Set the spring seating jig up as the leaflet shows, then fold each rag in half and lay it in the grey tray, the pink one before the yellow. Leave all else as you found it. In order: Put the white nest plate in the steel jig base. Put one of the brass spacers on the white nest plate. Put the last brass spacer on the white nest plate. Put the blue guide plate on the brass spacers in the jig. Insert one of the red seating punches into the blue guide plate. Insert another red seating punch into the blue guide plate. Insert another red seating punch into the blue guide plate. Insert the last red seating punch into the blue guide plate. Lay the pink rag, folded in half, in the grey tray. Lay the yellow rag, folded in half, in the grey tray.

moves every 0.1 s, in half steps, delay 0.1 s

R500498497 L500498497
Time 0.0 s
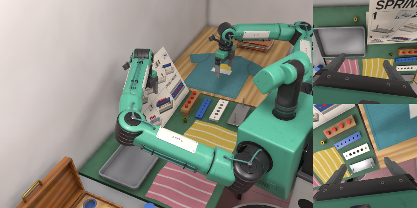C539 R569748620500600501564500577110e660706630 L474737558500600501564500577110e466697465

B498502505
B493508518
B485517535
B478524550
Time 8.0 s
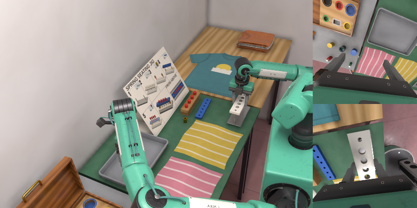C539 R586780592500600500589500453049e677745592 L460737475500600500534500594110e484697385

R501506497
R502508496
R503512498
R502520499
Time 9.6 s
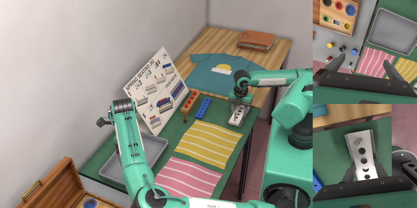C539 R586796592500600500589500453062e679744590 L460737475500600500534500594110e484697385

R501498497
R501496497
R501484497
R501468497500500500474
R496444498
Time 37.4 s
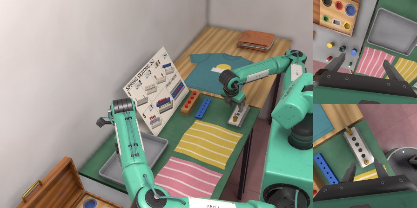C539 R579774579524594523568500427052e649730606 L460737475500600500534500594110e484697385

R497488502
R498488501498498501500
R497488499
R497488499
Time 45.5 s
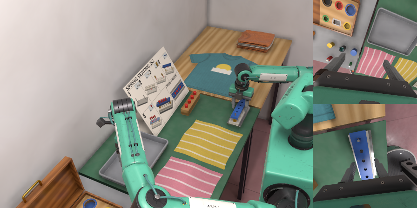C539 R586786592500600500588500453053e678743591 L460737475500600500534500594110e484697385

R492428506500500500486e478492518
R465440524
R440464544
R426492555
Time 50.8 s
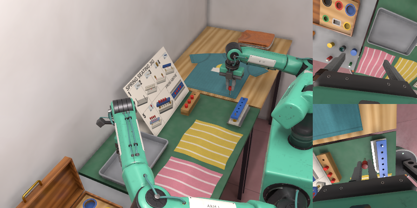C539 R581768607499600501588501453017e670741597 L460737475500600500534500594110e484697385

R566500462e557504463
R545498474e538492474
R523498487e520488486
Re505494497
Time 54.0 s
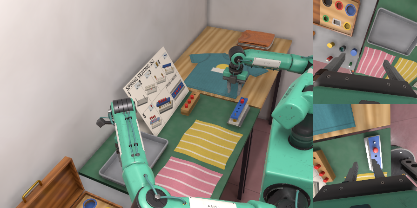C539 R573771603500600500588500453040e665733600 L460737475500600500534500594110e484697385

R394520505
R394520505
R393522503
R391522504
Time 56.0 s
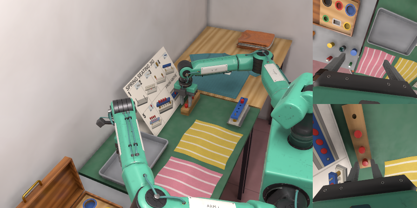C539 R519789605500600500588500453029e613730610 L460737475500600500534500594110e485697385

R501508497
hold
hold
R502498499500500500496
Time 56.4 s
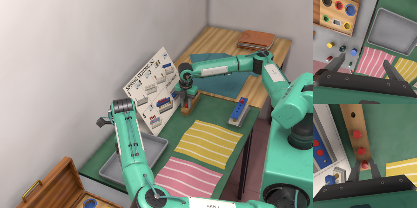C539 R519791605500600500588500453029e613731610 L460737475500600500534500594110e485697385

hold
R501496497500500500496
R501496497
R501496497500500500496
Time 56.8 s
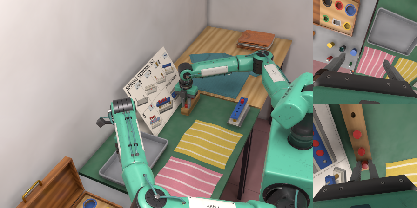C539 R519790605500600500588500453021e613731610 L460737475500600500534500594110e485697385

hold
R502498499500500500496
hold
R502496499
R501486497
R501474497
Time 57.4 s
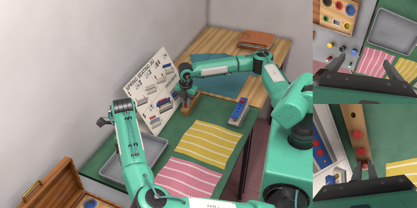C539 R519790606500600500588500453017e613731610 L460737475500600500534500594110e485697385

R501468497
R501464497
R502454499
R505442497
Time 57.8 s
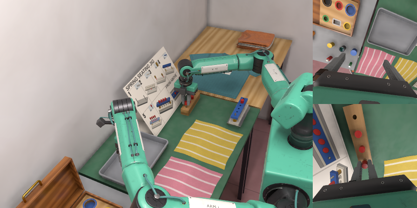C539 R519785605500600500588500453017e613730610 L460737475500600500534500594110e485697385

R521428495e514478500
R542424491
R575446485
R601478481
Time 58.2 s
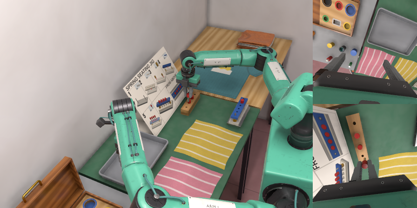C539 R525769605499600500588501453017e621726610 L460737475500600500534500594110e485697385

R614494482
R616498481
R616498481
R615498480
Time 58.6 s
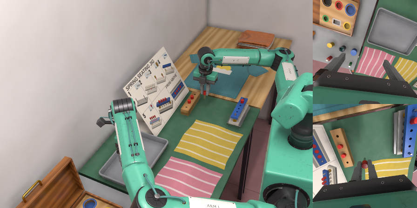C539 R549768601499600500588501453017e644729608 L460737475500600500534500594110e485697385

R613498481
R613500481e603524456
R608498481
R600498483
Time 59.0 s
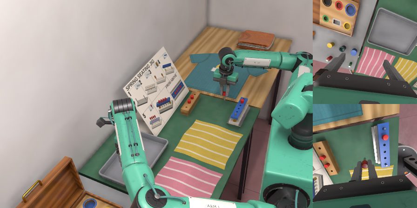C539 R573768598499600501588501453017e667734599 L460737475500600500534500594110e484697385

R576498487499498498500
R551498489
R525498495
hold
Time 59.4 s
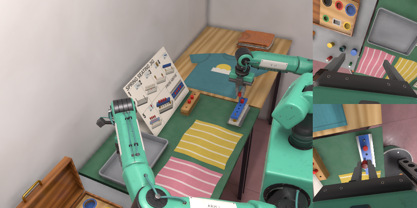C539 R587768595500600500589500454017e678736592 L460737475500600500534500594110e484697385

hold
hold
R502512499
R503526498e501506497
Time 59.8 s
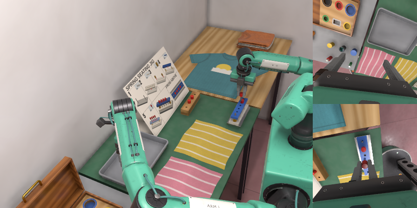C539 R587769596500600500589500454017e678736592 L460737475500600500534500594110e484697385

R503530498
R501524497
R501522497
R501522497
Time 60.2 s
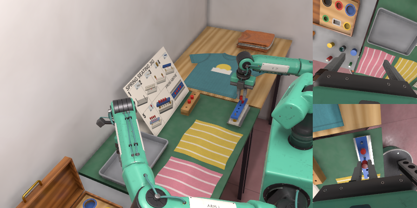C539 R588775595500600500589500454017e679737591 L460737475500600500534500594110e484697385

R502530499
R502538499
R502532499
R501520497
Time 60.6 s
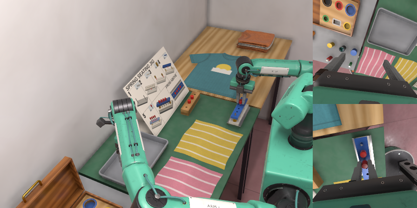C539 R588782596500600500589500454017e680736590 L460737475500600500534500594110e484697385

hold
hold
hold
R502500499500500500519
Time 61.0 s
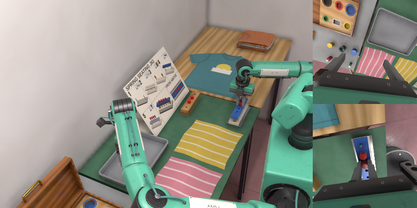C539 R587784596500600500589500454017e680736590 L460737475500600500534500594110e484697385

hold
hold
hold
R502490496
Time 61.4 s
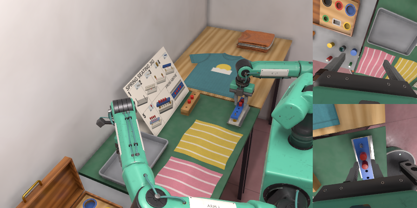C539 R587784596500600500589500454036e680736590 L460737475500600500534500594110e484697385

R501476497
R501454497e492508506
R501430497e485508510
R485430506500500500504
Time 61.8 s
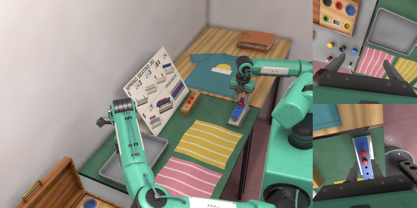C539 R587775596500600500589500454036e679737591 L460737475500600500534500594110e484697385

R455452519
R426482534
R413508540
R409520541
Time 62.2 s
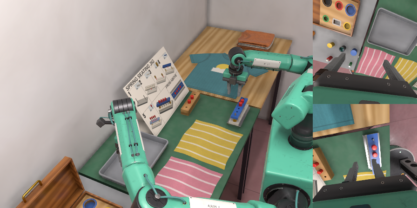C539 R574771602500600499589499454040e665733600 L460737475500600500534500594110e484697385

R409522541
R407522542
R409522543
R409522543
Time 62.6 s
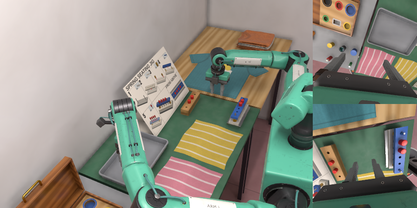C539 R554775611500600499589499454040e647730607 L460737475500600500534500594110e485697385

R409524543e406490519
R412522541e407488513
R417520538
R431516530
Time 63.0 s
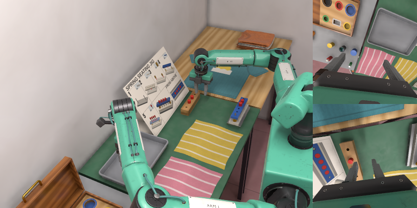C539 R535780620501600499589499454040e628729610 L460737475500600500534500594110e484697385

R454510522
R476504511
R491500504
hold
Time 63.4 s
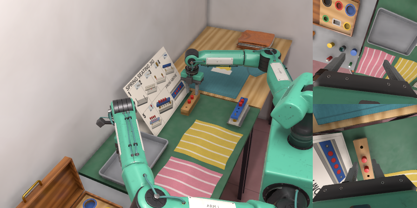C539 R528782623500600499589500454040e621729611 L460737475500600500534500594110e485697385

hold
hold
R501508497503500501496
R501520497
R502530499500500500496
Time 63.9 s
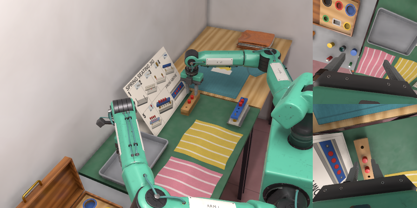C539 R528784623500600501589500454036e621729611 L460737475500600500534500594110e485697385

R502532499
R502526499500500500496
R501514497
hold
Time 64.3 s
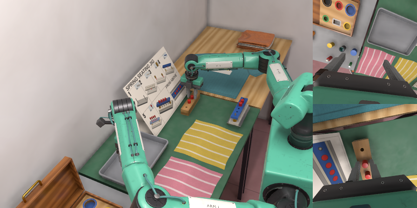C539 R528790624500600500589500454028e621730611 L460737475500600500534500594110e485697385

hold
R502496499500500500496
hold
R501498497501500502496
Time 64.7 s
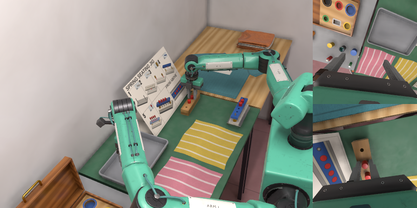C539 R528791624500600500589500454024e621730611 L460737475500600500534500594110e485697385

hold
R502496499500502500496
R502496499
R501496497500500500496
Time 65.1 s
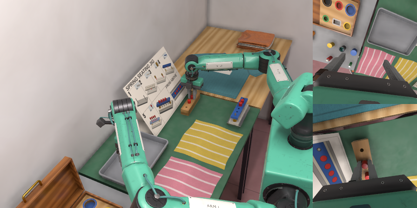C539 R528790624500600500588500453017e621730611 L460737475500600500534500594110e485697385

hold
hold
R502486499
R502476499
R501468497
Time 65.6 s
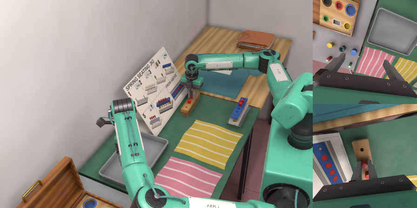C539 R528788624500600500588500453017e621730611 L460737475500600500534500594110e485697385

R502464496
R501456497
R502446496
R515432490
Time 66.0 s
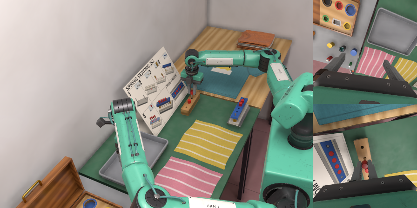C539 R528779623500600500588500453017e621728611 L460737475500600500534500594110e485697385

R530422480
R559442462
R583474448
R594494443
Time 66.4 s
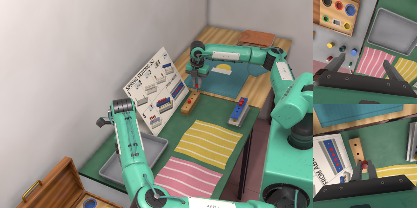C539 R539768617499600501588501453017e632728610 L460737475500600500534500594110e484697385

R597498440
R598498438
R598498438
R596498439e586518470
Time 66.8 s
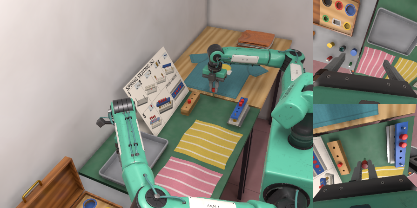C539 R560768604499600501588501453017e652730605 L460737475500600500534500594110e485697385

R596500439e584524467 Le499506503
R591500442e579526463
R583498448
R564500459
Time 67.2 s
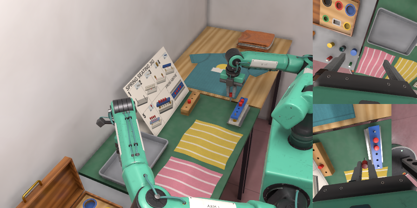C539 R579768593499600501588501453017e670735597 L460737475500600500534500594110e484697385

R540498473
R520498486
hold
hold
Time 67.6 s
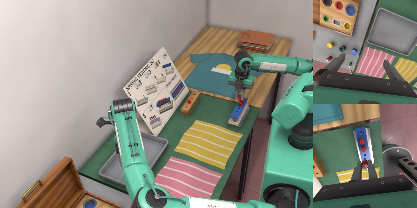C539 R584769590500600500588500453017e674737594 L460737475500600500534500594110e484697385

hold
R502512496
R503526498
R503528498
R502524499
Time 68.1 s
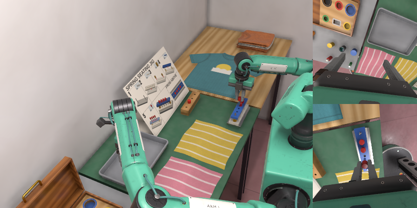C539 R584771589500600500588500453017e675736594 L460737475500600500534500594110e484697385

R501522497
R501524497
R502532499e499504498
R502538499
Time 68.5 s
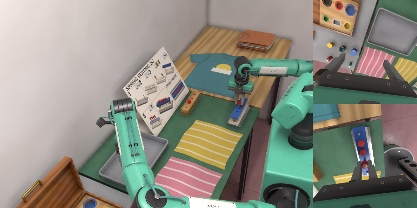C539 R584777589500600500588500453017e677736593 L460737475500600500534500594110e484697385

R502530499
R502518496
R501508497
hold
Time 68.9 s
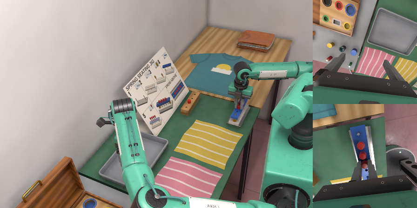C539 R584784589500600500588500453017e677736592 L460737475500600500534500594110e484697385

hold
R502498499500500500519
hold
hold
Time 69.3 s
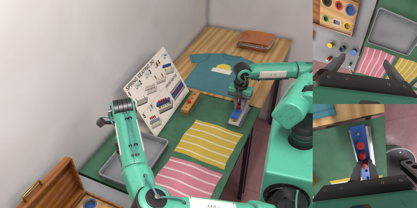C539 R584784589500600500588500453036e678736592 L460737475500600500534500594110e484697385

R501498497
R501490497
R501478497
R501454497
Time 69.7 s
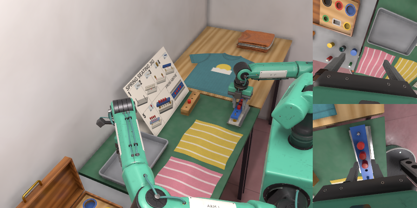C539 R584783589500600500588500453036e677736592 L460737475500600500534500594110e484697385

R499430498
R483430504500500500504
R454454517
R427484528
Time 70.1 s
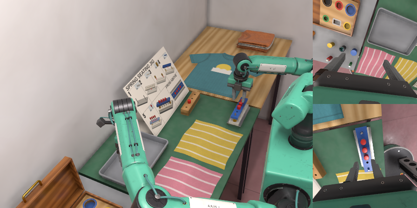C539 R580770591500600500588500453040e671735597 L461737474500600500534500594110e484697385

R413508536
R407518537
R405522539
R407522537
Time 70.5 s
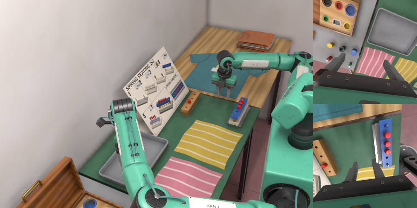C539 R560773599500600500588500453040e653731605 L460737475500600500534500594110e484697385

R408522536
R407522537e408488522 Le499502503
R407524537e406486516
R410520538
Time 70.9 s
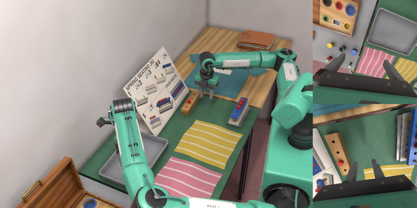C539 R540778608500600500588499453040e633728610 L460737475500600500534500594110e484697385

R416520533
R430516529
R451510521
R475504510
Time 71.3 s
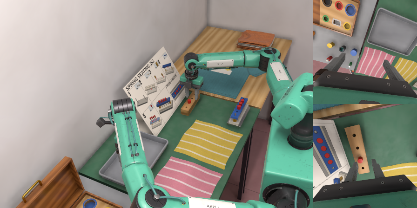C539 R525782614500600500588499453040e619728611 L460737475500600500534500594110e484697385

R492500503
R499498498
hold
hold
R501508497500500500496
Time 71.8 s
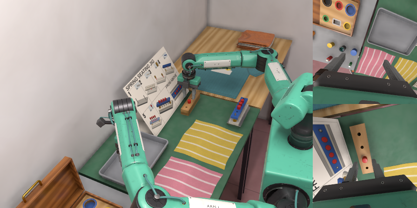C539 R524782614500600500588500453040e617728611 L460737475500600500534500594110e484697385

R502520499
R502530499
R502532499500500500496
R501524497
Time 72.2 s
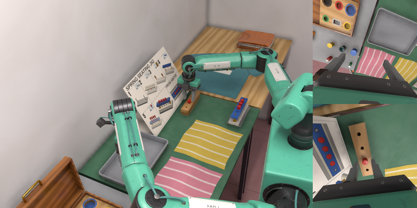C539 R524787615500600500588500453032e617729611 L460737475500600500534500594110e484697385

R502512496501500502496
R501504497
R502500499
hold
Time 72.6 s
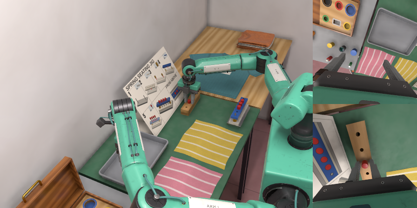C539 R524791614499600500588501453028e618730611 L460737475500600500534500594110e484697385

R502496499502500499496
hold
R501496497500500500496
hold
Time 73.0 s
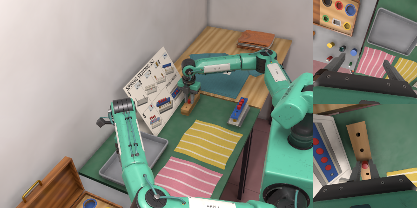C539 R524791615500600501588500453020e617730611 L460737475500600500534500594110e484697385

R501498497500500500496
hold
R502498499500500500496
hold
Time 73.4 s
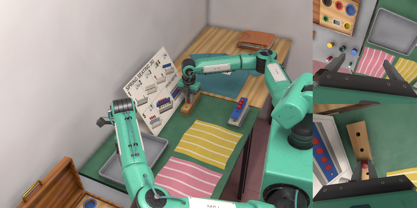C539 R524790614500600500588500453017e617730611 L460737475500600500534500594110e484697385

R502496499
R501486497
R501476497
R501468497
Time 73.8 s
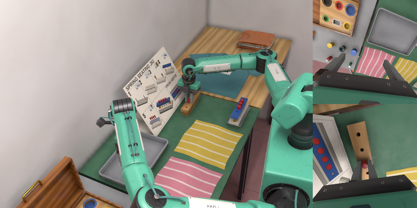C539 R524788615500600500588500453017e617729611 L460737475500600500534500594110e484697385

R502464496
R501456497
R503448498
R513430491e504482499
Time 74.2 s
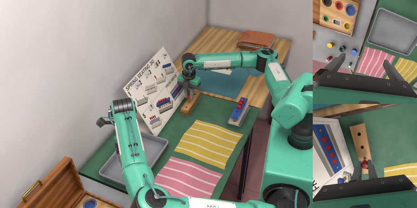C539 R524780615500600500588500453017e618728611 L460737475500600500534500594110e484697385

R531420481e519480499
R558442465e548490499
R585476451
R597494448
